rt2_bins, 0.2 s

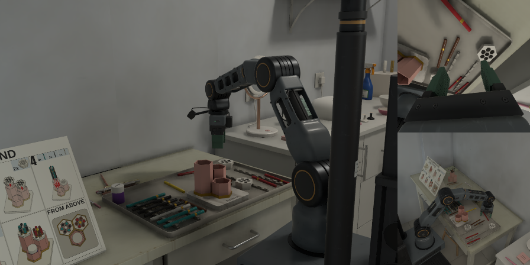R 544 -192 124, 0 1 -100, 54 -84 -1, 66. Base. Camera -386 956 537, 65 -72 -25, -75 -66 -2

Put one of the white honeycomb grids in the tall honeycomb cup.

0 140 100 111 129 129 156 77 128 128 128
